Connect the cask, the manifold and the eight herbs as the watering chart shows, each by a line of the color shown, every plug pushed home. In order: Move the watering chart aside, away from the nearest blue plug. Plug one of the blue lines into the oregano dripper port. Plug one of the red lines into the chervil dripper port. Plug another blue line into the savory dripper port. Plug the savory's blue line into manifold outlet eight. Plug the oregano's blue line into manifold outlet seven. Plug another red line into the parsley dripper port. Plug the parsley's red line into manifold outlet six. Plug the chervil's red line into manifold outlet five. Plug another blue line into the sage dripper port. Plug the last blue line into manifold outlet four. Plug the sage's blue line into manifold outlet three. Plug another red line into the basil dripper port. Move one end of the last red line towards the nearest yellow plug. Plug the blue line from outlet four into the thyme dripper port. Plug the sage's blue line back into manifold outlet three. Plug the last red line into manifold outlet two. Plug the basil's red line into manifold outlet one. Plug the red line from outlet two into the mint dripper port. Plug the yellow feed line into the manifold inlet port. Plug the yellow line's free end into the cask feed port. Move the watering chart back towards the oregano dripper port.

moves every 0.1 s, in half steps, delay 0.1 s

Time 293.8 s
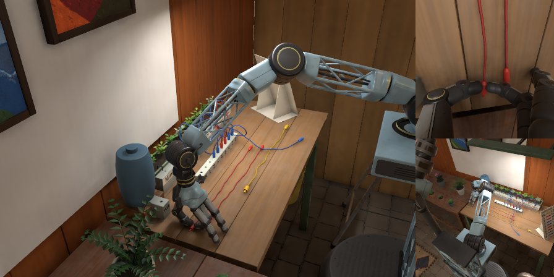C531 R478741496511599489585485449004t500484657i530601674m500511659r470602673e558620559

R501478498
R500466500t500512493i500497501m500479487r500496502
R500458500
R502460501
R501472502
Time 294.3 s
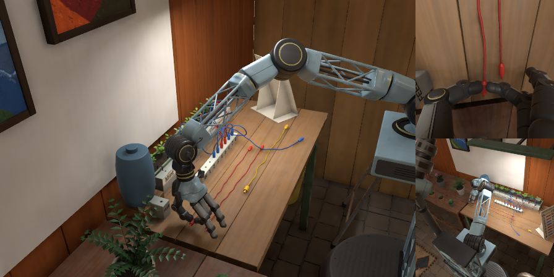C531 R478734496511599489585485449004t500484657i530595676m500512660r470595676e559617560

R499488502
hold
hold
R500472500504496499500
R500440500510492501500
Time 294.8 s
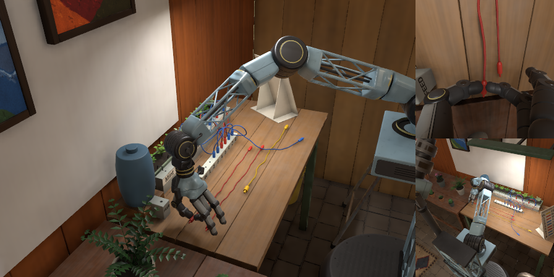C531 R478731496511599489585485449004t500484657i530595676m500512660r470595676e560615560

R502410499520484504500
R505400497530476505500
R507394498538470507500e530430427
R507394498541468510500e535428425
R508394500542466512500e538430428
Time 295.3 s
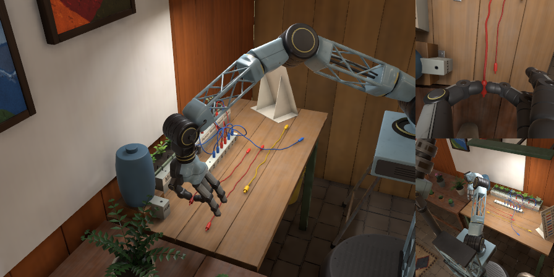C531 R479708496506599513594499465004t500484657i530595676m500512660r470595676e564602550

R510400501544466513500
R513402500546466514500
R515400498548468514500
R516398501548468514500
R519400499546468514500
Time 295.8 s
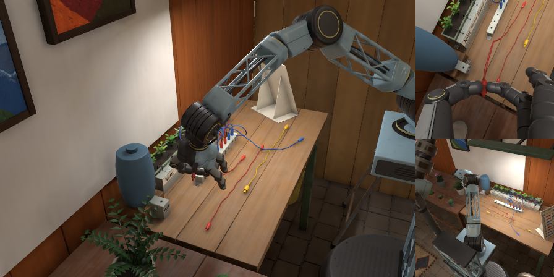C531 R481682497486587548598518497004t500484657i530595676m500512660r470595676e575585534

R523398500547468512500
R527398502547468510500
R530400498550468508500
R532400499550468508500
R534400498548468506500
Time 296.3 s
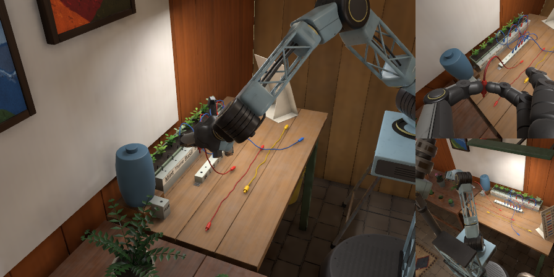C531 R487656498461560570592520534004t500484657i530595676m500512660r470595676e589570524

R537400501548470506500
R542398500546470507500
R544398500543472509500
R543402510539474509500
R535424523533478510500
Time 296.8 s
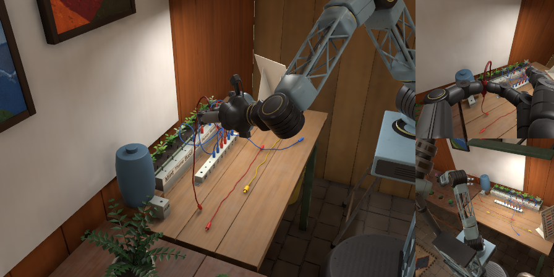C531 R496629498439528574578505563004t500484657i530595676m500512660r470595676e606556522

R510488551521486508500
R486552575509496505500
R467590590503502503500
R469586585503504503500
R484554554
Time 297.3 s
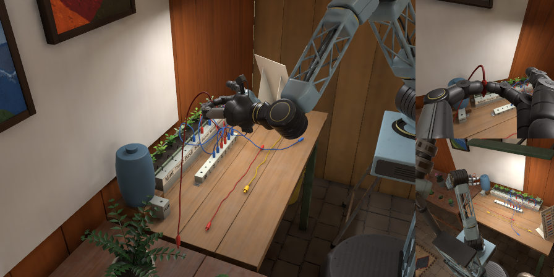C531 R495634514432515572572500569004t500484657i530595676m500512660r470595676e610551527

hold
hold
hold
hold
R487536536
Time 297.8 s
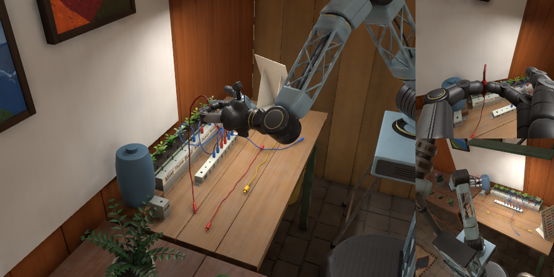C531 R494639518432515572573500569004t500484657i530595676m500512660r470595676e607554528

R477572570501502502500
R468594595503502503500
R469592591505502504500
R474588588505502504500
R472590590503502503500
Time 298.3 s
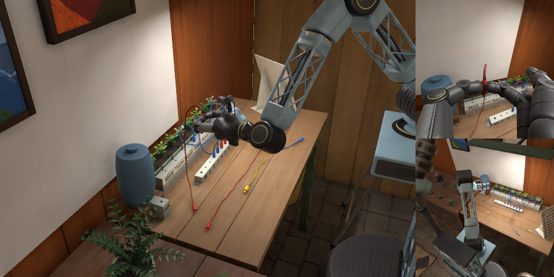C531 R488657537433511574574500567004t500484657i530595676m500512660r470595676e597561531

R472588590503502503500
R472586590503502505500
R469584591503502505500
R469584593503502503500t500513492m500480488
R469584593503500503500
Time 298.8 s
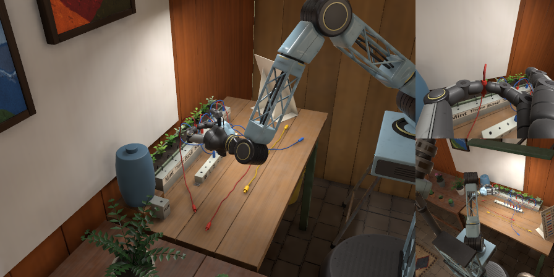C531 R480680560435506575576501565004t500484657i530595676m500512660r470595676e581576537

R469584593503500503500
R467582590
R466580586502502501500
R469576570502500501500
R472570554502500501500
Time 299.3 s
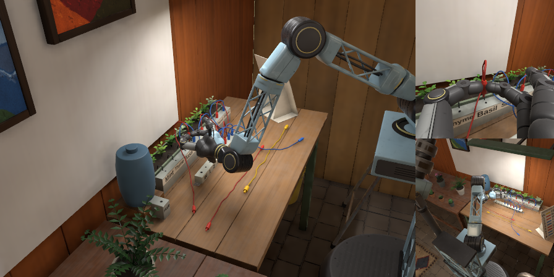C531 R472701583436503577577501564004t500484657i530595676m500512660r470595676e568594546

R477556535
R484542525
R492524512
hold
R500500500
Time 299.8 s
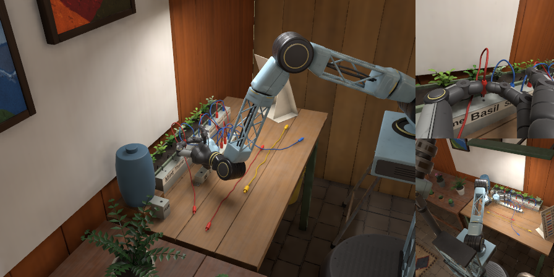C531 R467712591436502577577500564004t500484657i530595676m500512660r470595676e562607550

hold
hold
hold
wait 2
R500506500
R499514502
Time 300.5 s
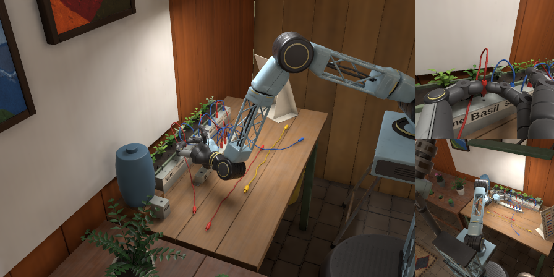C531 R467712591436503576577500564004t500484657i530595676m500512660r470595676e562607550

R499516504
R499510504m500477486
R499508504
R499508502
R499508502
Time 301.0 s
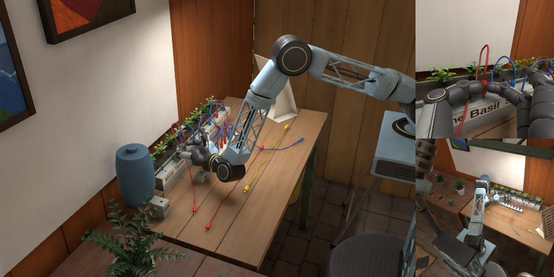C531 R467716591436503577577500564004t500484657i530595676m500511660r470595676e561609550

R500508500
R500508500
R501508498
hold
hold
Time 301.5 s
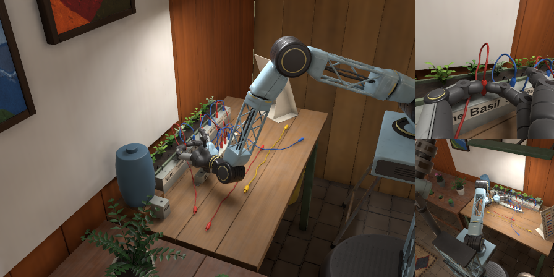C531 R467717591436503577577500564004t500484657i530595676m500511660r470595676e561611550

hold
R500510500
R500514500
R500516500
R500518500
